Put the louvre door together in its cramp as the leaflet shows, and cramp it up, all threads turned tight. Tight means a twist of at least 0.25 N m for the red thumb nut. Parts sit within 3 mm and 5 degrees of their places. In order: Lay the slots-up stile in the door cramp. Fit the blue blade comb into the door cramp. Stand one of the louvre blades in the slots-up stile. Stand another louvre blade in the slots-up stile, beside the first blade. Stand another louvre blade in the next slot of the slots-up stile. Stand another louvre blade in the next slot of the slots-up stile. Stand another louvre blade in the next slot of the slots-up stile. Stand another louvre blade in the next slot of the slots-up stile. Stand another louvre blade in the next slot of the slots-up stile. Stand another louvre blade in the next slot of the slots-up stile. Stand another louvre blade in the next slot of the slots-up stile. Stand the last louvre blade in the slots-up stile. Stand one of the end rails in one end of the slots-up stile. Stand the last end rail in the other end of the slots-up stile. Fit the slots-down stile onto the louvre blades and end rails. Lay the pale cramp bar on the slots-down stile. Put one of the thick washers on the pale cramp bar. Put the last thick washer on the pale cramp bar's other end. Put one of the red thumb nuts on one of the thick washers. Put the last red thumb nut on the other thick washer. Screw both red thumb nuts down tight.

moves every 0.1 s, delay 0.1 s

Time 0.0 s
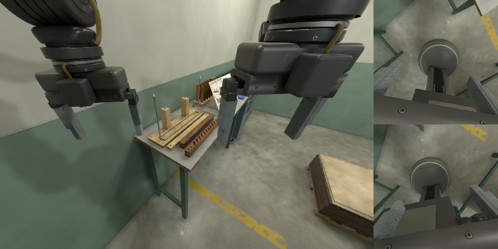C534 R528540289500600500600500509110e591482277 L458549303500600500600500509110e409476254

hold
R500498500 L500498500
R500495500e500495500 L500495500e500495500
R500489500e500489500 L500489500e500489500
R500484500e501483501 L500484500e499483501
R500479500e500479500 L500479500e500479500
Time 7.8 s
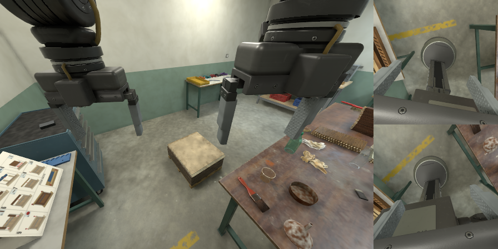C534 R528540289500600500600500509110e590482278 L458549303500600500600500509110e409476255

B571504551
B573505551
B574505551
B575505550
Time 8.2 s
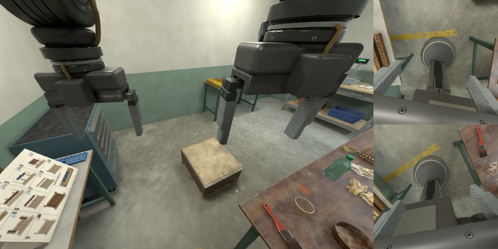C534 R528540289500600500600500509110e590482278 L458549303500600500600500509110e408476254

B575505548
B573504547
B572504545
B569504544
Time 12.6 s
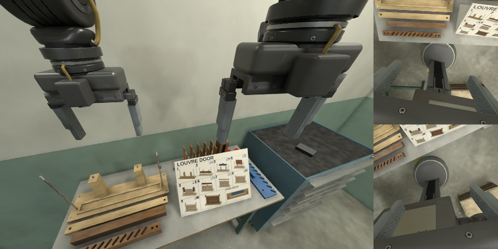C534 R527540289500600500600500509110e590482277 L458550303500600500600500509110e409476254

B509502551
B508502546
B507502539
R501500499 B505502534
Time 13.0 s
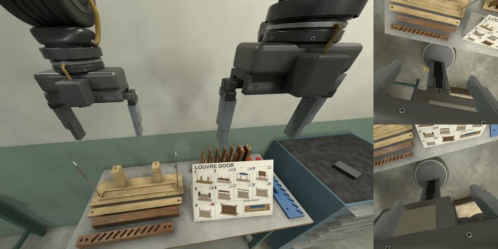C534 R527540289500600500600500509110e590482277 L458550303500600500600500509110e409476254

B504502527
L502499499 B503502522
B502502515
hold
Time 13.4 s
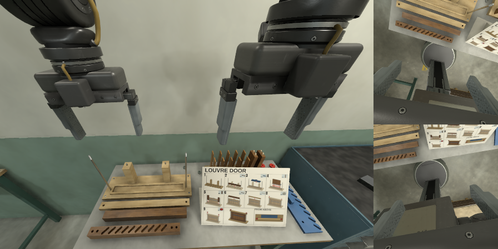C534 R528540289500600500600500509110e590482278 L458550303500600500600500509110e409476254

L501500500
hold
hold
hold
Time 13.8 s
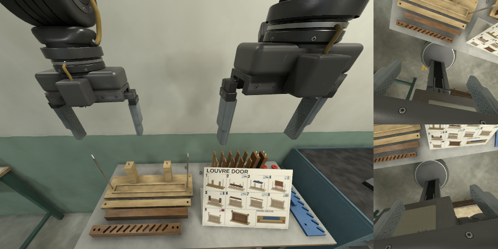C534 R528540289500600500600500509110e590482278 L458550303500600500600500509110e409476254

R500500500
hold
hold
hold
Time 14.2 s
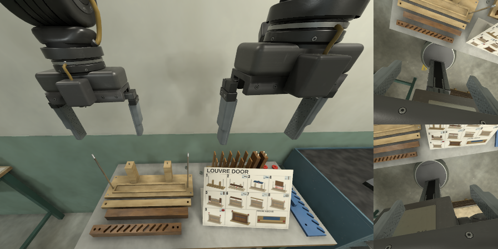C534 R528540289500600500600500509110e591482278 L458550303500600500600500509110e409476254

B500500500
R500495500e500496500 L500495500e500496500
R500488500e500488500 L500488500e500488500
R500479500e499479499 L500479500e501480499
R500473499e499475497 L500473499e502475498
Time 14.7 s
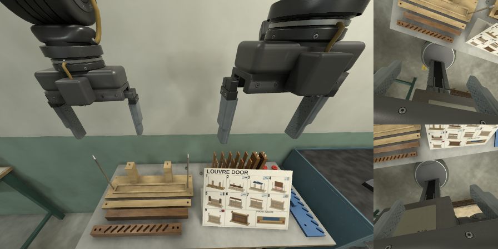C534 R528540289500600500600500508110e591483277 L458549303500600500600500509110e409477254

R500471499e498473495 L500471499e502475497
R500473499e499475497 L500474499e501476499
R500480500e501479503 L500481500e498478503
Re502486507 L500490500e497484504
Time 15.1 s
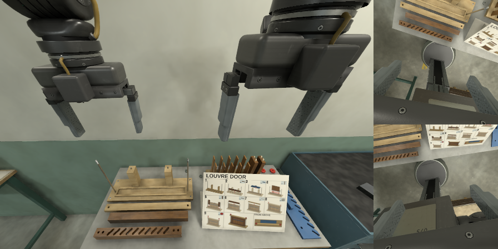C534 R528539289500600500600500508110e590483276 L458548303500600500600500509110e410477254

L500497501
hold
hold
hold
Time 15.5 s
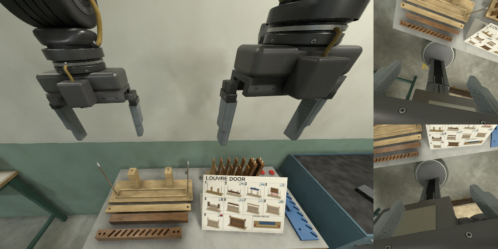C534 R528541289500600500600500509110e591483278 L458550303500600500600500509110e409476254

hold
R509507505500508500500e511502496 L497513499500495500460
R521516512500517500500e522505492 L493530501500489500460e480515524
R536527522500527500500e535509488 L489550502500481500460e472523536
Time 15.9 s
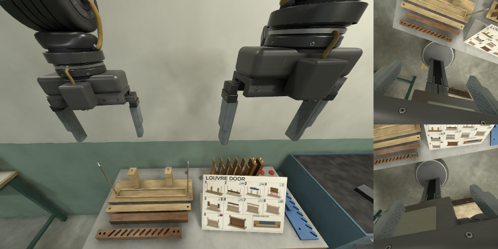C534 R530542290500600500600500502110e592483278 L458553303500600500599500513110e409477256

R545534528500533500500e540516494 L486562503500476500460e473527539
R551539531500533500500e541521499 L485570502500474500464e478527538
R552539531500529500500e538522500 L485572501500473500500e483529538
R553538531500524500500e536525502 L485572500500473500500e488531539
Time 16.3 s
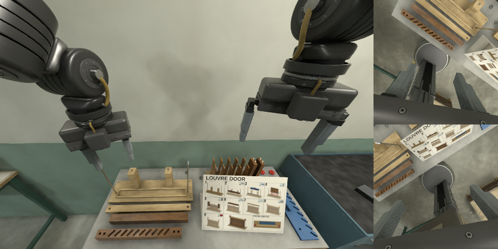C534 R547555300500600500593500462110e606488275 L453577303500600500591500542056e399486269

R553538530500520500500e532524501 L484572499500473500500e491534540
R552537530501518499500e529523501 L484572499500475500500e493537541
R549535530501518499500e526523502 L484572499501475500500e495541542
R540529525501515499500 L484572499501476500500e495547542
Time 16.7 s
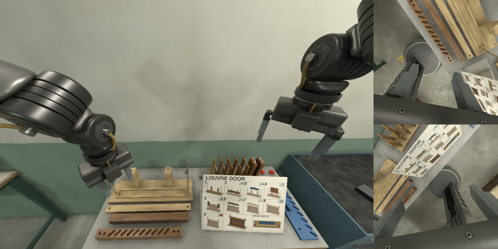C534 R569571312499600500577500436110e621500275 L446608303500600500567501574056e396503290

R530522518500512499500 L483572499501475500500e488561542
R516512510 L482572500500475500500e485569538
R505504504501503499500 L481572499501474500500e479578531
L480573499501474500500e475586522
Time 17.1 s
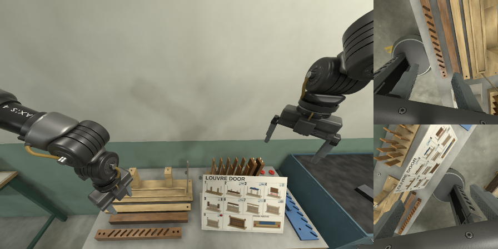C534 R577578317500600499569500428110e625505276 L440632303500600499543501590056e392521301

L481572499501474500500e476585513
L484570500501475500500e479582504
L488565499501478500500e483571498
L493553499501485500500
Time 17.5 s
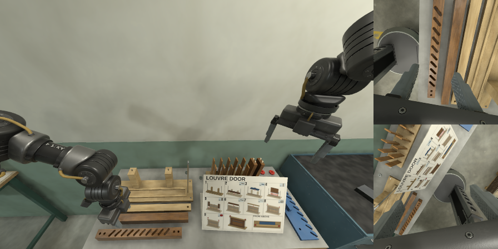C534 R578578317500600500569500428110e626505277 L434660303500600500511500599056e385553308

L496537500501492500500
L499520501
L499507500
hold
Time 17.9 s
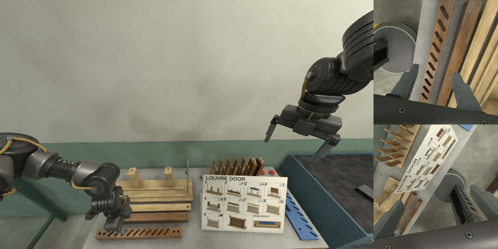C534 R578578317500600500569500428110e625505277 L433673303500600500500500600056e382569307

L500499500
hold
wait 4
L501512500
L501526500
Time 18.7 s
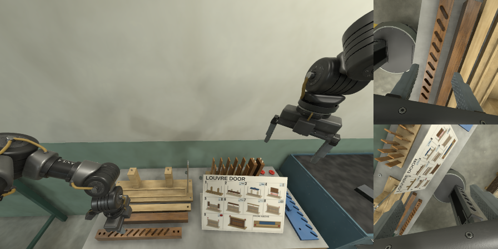C534 R578578317500600500569500428110e625505277 L432673303500600501500499600056e382569307

L500543500e499543493
L500552500e500550490
L499556499
L500555498500500500500
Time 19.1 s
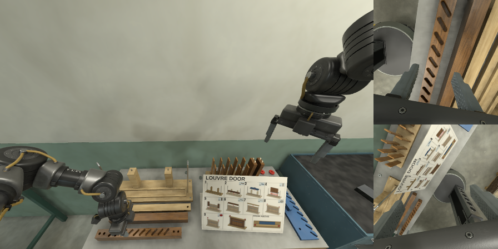C534 R578578317500600500569500428110e625505277 L433687303500600500500500600056e382583305

L500547498
L500537499
L500525500
L500518500
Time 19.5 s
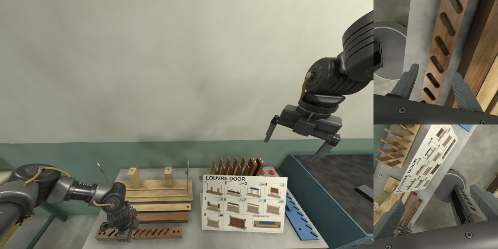C534 R578578317500600500569500428110e625505277 L433707303500600500500500600056e385598302

L500510500
hold
hold
hold
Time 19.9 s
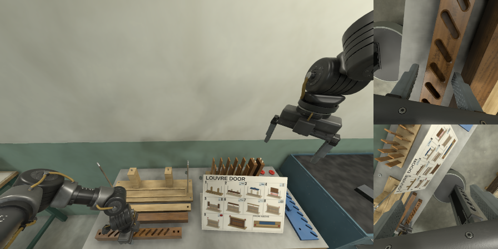C534 R578578317500600500569500428110e625505277 L433711303500600500500500600056e386600301

L500499501500500500460
L500500501500500500460
L500500500500500500460
L500500499500500500460
L500500499500500500462
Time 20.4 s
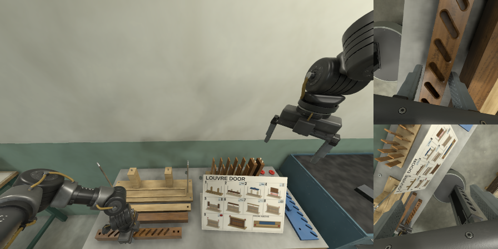C534 R578578317500600500569500428110e625505277 L433711303500600500500500600038e386600301

L500500500
L500498500
L500488500
L501475501
L503460507
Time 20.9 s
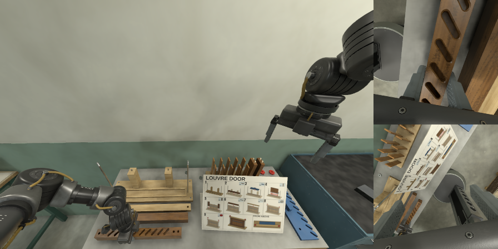C534 R578578317500600500569500428110e625505277 L433708303500600500500500600034e386599301

L505452515
L508454533e506463516
L510464550e515467519
L510481564e521479518
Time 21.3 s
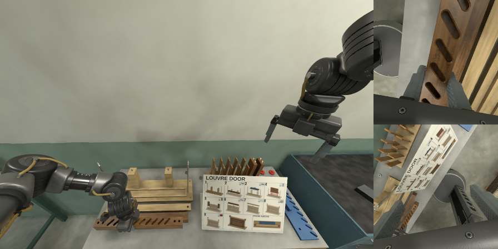C534 R578578317500600500569500428110e625505277 L435692311500600500500500600034e385588305

L508496569e526492516
L504504572e532499516
L500505570501499499500e532501514
L498504560
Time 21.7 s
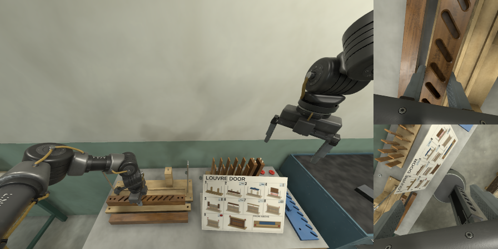C534 R578578317500600500569500428110e625505276 L438691337500600499500501600034e395583312

L498504547
L499506529
L499508514
L499506504
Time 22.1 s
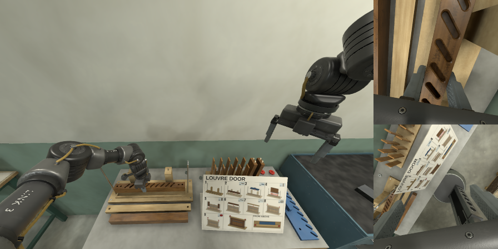C534 R578578317500600500569500428110e625505276 L438693353500600500499500600034e407585315

hold
hold
hold
hold
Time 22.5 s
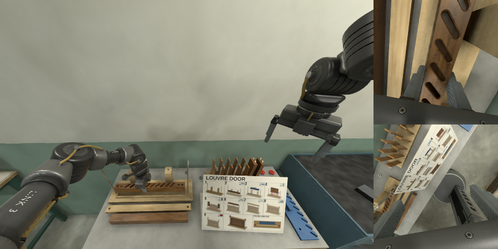C534 R578577317500600500569500428110e625505277 L438695354500600500499500600034e408587315

hold
L500507500
L499515499
L499519499
L500516499
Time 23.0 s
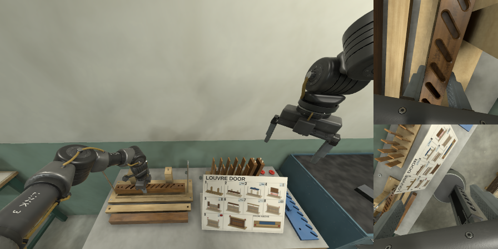C534 R578578317500600500569500428110e625505277 L437698354500600500499500600034e409589315

L501512500
L501510499
L500509500
L499509499
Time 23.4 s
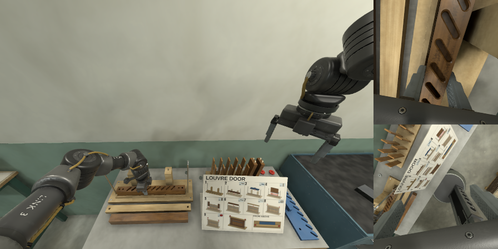C534 R578578317500600500569500428110e625505277 L437704354500600500500500600034e412593314

L500507500
hold
hold
hold
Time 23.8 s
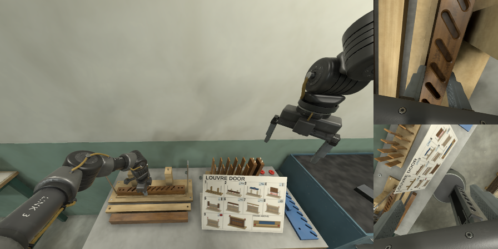C534 R577578317500600500569500428110e625505277 L437705355501600500500500600034e412595315

L500503499500501500500
L499502499
hold
L499503499
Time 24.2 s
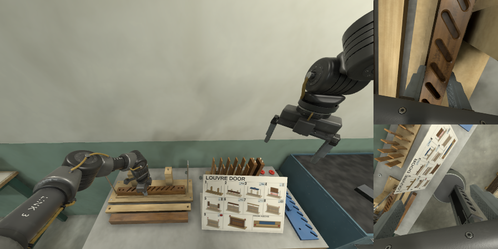C534 R578578317500600500569500428110e625505277 L437705354500600500500500600033e412594314

hold
L500500500
L500501500
hold
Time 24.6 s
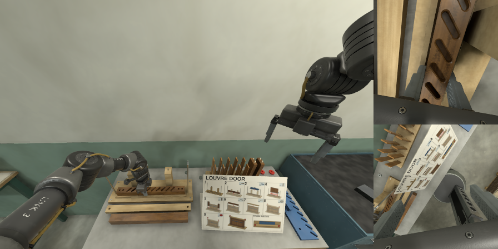C534 R578577317500600500569500428110e625505277 L437706354500600500500500600034e413595314

hold
R500500500500500500460 L500502500500500500518
R500500500500500500460
R500500500500500500460
R500500501500500500460
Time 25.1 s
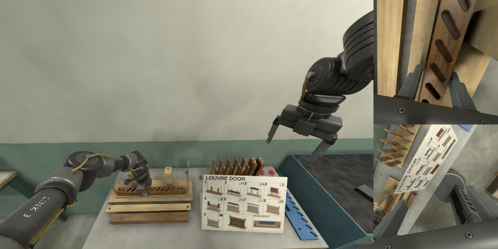C534 R578577317500600500569500428092e625505277 L437706354500600500500500600050e413595314

R500499500500500500460
R500499500500500500471
hold
hold
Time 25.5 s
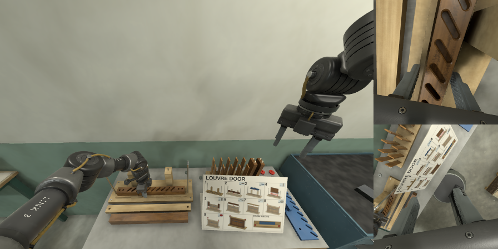C534 R578577317500600500569500428050e625505277 L437706354500600500500500600052e413595314

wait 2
R501502500500501500500 L500498500
R507512502500507500500 L500488499
R514524505500514500500 L500476499
R525540508500523500500 L500465500
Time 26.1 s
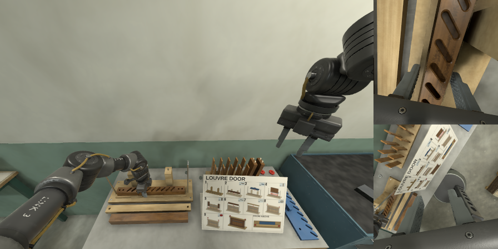C534 R579579317500600500567500426041e626506277 L437705354500600500500500600052e412594314

R533551511500530500500 L498460498
R538558512500535500500e525540505 L492451492
R539560512500537500500e523540503 L485444486
R539559511501538500500e521540501 L477440479
